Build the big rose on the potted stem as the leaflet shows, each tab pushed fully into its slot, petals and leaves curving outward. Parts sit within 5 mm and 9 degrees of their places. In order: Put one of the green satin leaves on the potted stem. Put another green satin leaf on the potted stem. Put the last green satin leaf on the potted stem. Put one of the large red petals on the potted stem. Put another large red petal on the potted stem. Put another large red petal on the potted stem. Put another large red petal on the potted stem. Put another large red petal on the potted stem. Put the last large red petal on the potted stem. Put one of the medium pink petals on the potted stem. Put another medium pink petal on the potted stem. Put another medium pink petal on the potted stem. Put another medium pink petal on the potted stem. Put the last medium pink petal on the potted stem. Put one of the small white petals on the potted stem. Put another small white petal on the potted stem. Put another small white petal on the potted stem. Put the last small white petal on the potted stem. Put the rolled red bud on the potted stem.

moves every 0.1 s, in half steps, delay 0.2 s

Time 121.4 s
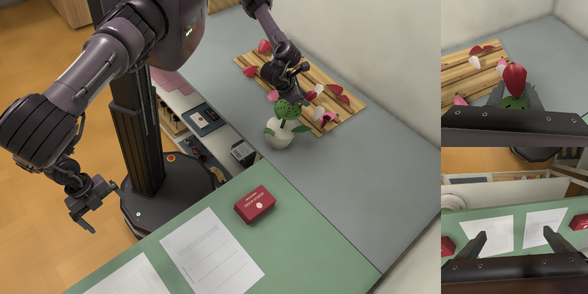C554 R440724346539591485571481568110e440600327 L598710461573566517514509401038e548659531

L494526503
L494520503
hold
hold
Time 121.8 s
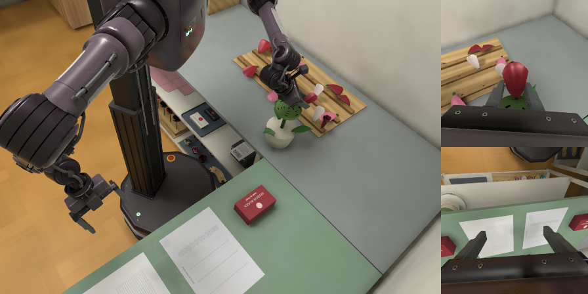C554 R440724346539591485571481568110e440600327 L599713461573566517515509401038e552655530

hold
L496496502
L499486502
L499480502
L499482502500500500505
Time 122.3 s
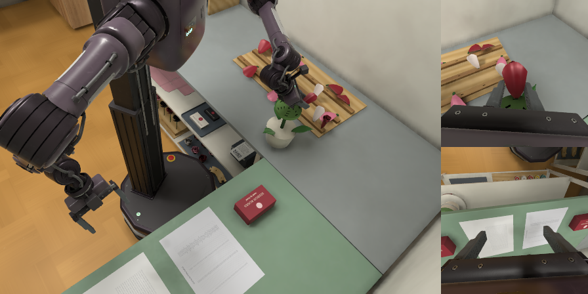C554 R440724346539591485571481568110e440600327 L599713461573566517514509401037e551655530

L499488502
hold
hold
hold
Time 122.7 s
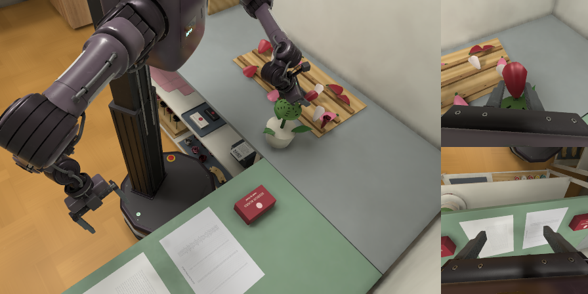C554 R440724346539591485571481568110e440600327 L599709461572567517514510401037e548658531

hold
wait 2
L498498499500510493500
L496496495500520488500
L497496501500520488500
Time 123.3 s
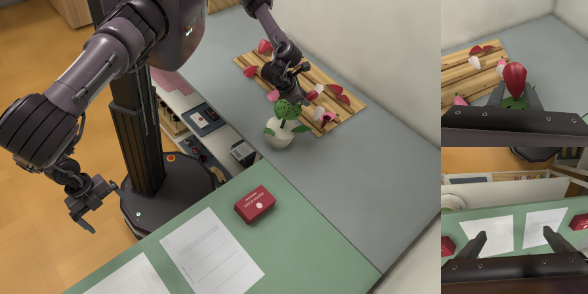C554 R440724346539591485571481568110e440600327 L599709460573566516513509401036e548658531

L497498505501518491500
L495500504501520491500
L496500507501514494500
L499498509502506497500
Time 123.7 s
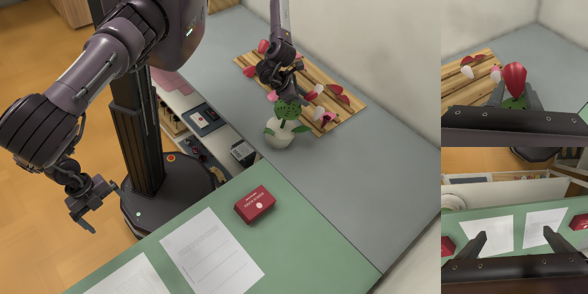C554 R440724346539591485571481568110e440600327 L598709460581559504499509400036e563639530

L499500506500502500500
L498500503
hold
L499502502
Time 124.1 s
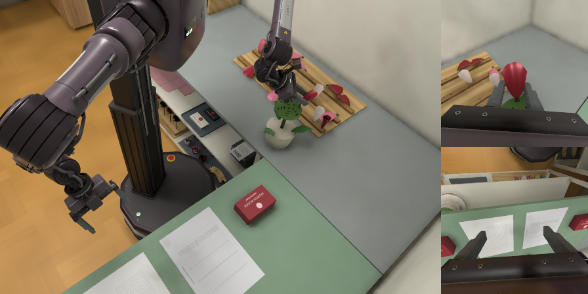C554 R440724346539591485571481568110e440600327 L598709461582557500494509401036e568628527

L499506502
L499510502
L499512502
L499508502
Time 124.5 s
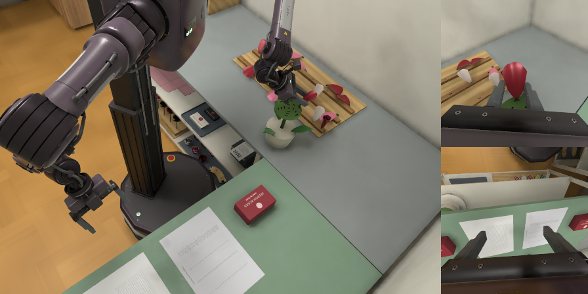C554 R440724346539591485571481568110e440600327 L598710461582557500494509401036e568627526

hold
L498502503501502503500
hold
hold
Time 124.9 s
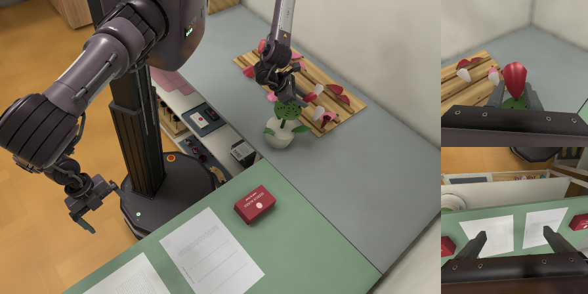C554 R440724346539591485571481568110e440600327 L598711460582557500494509401036e569627525

L498506503
L499510502
L499512502500500500500
L499512502
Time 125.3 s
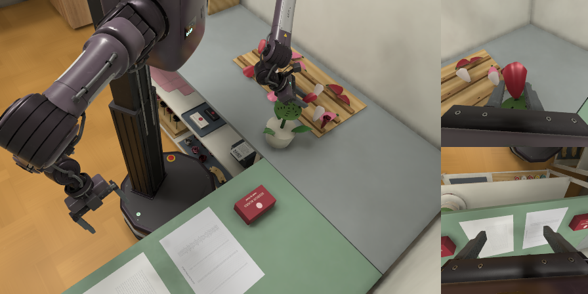C554 R440724346539591485571481568110e440600327 L598712460582558500493510401036e569626524

hold
hold
L496504502
hold
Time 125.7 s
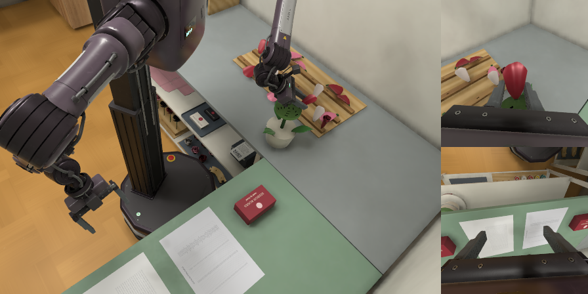C554 R440724346539591485571481568110e440600327 L599714460582557500493510401036e570626522

L496502502499500502490
hold
L499500502501500503536
hold
L499500502500500500500
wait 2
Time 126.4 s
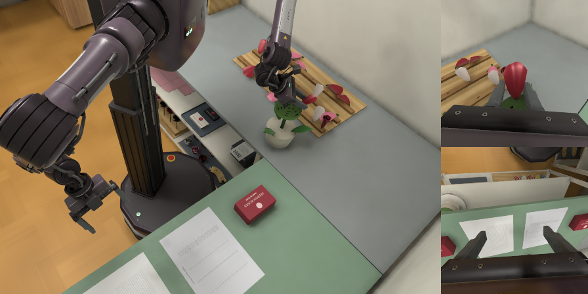C554 R440724346539591485571481568110e440600327 L599714460582558500494510401035e570626523

hold
hold
hold
L496496502
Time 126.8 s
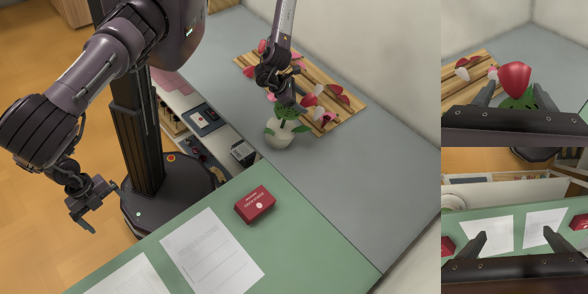C554 R440724346539591485571481568110e440600327 L599714460582557500494510401072e570626523

L480488502
L464480507499500502500
L455474525495496513500
L451474548488490525512
